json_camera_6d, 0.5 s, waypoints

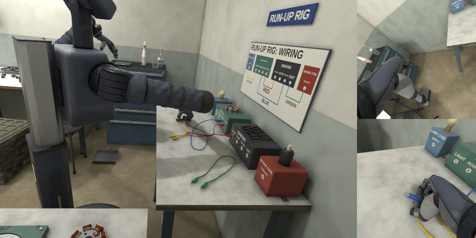R 18 11 1285, -33 73 60, 76 -17 63, 8, tips 17 30 107, 18 63 108, 7 44 74, -10 40 66, -21 39 59. L -462 -410 1327, -10 92 38, -74 19 -65, 96, tips 15 12 123, 21 -106 124, 4 -106 125, -13 -107 122, -28 -104 102. Base. Camera 494, 11 -92 -38
{"right": {"position": [0.018, 0.011, 1.285], "rotation": [-0.561, -0.660, 0.499, 0.760, -0.171, 0.627], "gripper": 0.008, "thumb": [0.017, 0.030, 0.107], "index": [0.018, 0.063, 0.108], "middle": [0.007, 0.044, 0.074], "ring": [-0.010, 0.040, 0.066], "little": [-0.021, 0.039, 0.059]}, "left": {"position": [-0.462, -0.410, 1.327], "rotation": [0.668, 0.348, -0.657, -0.736, 0.185, -0.651], "gripper": 0.096, "thumb": [0.015, 0.012, 0.123], "index": [0.021, -0.106, 0.124], "middle": [0.004, -0.106, 0.125], "ring": [-0.013, -0.107, 0.122], "little": [-0.028, -0.104, 0.102]}, "base": [0.000, 0.000, 0.000]}

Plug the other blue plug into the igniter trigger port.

{"right": {"position": [0.018, 0.011, 1.285], "rotation": [-0.561, -0.660, 0.499, 0.760, -0.172, 0.627], "gripper": 0.001, "thumb": [0.017, 0.034, 0.107], "index": [0.018, 0.055, 0.108], "middle": [0.007, 0.044, 0.073], "ring": [-0.010, 0.040, 0.066], "little": [-0.021, 0.039, 0.059]}, "left": {"position": [-0.462, -0.410, 1.327], "rotation": [0.668, 0.348, -0.657, -0.737, 0.185, -0.651], "gripper": 0.096, "thumb": [0.015, 0.012, 0.123], "index": [0.021, -0.106, 0.124], "middle": [0.004, -0.106, 0.125], "ring": [-0.013, -0.107, 0.122], "little": [-0.028, -0.104, 0.102]}, "base": [0.000, 0.000, 0.000]}
